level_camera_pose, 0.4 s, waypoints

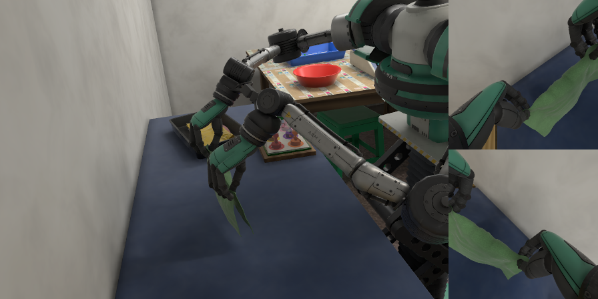R -92 444 895, -4 100 -5, -94 -5 -34, 0, tips 16 41 123, 21 54 125, 4 57 125, -12 51 122, -27 53 109. L -41 447 708, -3 100 4, 99 3 12, 0, tips 16 -40 124, 21 -53 125, 5 -52 124, -13 -47 121, -28 -49 109. Base. Camera 608, -5 44 90, 99 11 0
R477611474496600495406495466000t500500500i500500500m500500500r500500500l500500500 L490612427497600504599503512000t500500500i500500500m500500500r500500500l500500500 B500500500

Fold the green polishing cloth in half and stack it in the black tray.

R481611491497600495408496461000t501506498i499496499 L496611445497600504598503517000t500493498i500504498m500501500
